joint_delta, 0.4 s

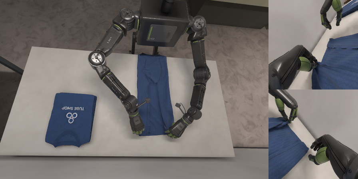R joints 84 33 -93 77 61 -39 34, 661 -117 894, 17 7 -98, 90 39 18, 22, tips 15 29 124, 21 65 125, 4 65 125, -13 66 121, -28 67 110. L joints 58 20 -47 56 75 -43 -32, 694 84 864, 26 -24 -94, -67 65 -35, 0, tips 15 -37 126, 21 -51 126, 4 -48 126, -13 -47 122, -28 -49 109. Torso joints 384. Base. Camera 684 -230 1740, -31 9 -95, -1 100 10

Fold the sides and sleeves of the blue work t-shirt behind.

R499504501499504502494501t500499500i500500500m500500500r500500500l500500500 L519451477436460508531500t501487496i499508497m501504498r500500500l500500500 B500500500
